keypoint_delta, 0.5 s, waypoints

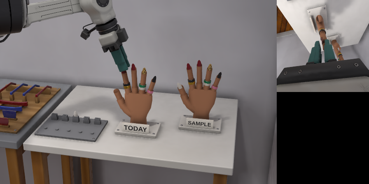R -48 491 1357, 35 93 0, 21 -8 97, 14. Base. Camera 711, 0 39 92, 100 0 0

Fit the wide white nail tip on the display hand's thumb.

R489482503 B500500500
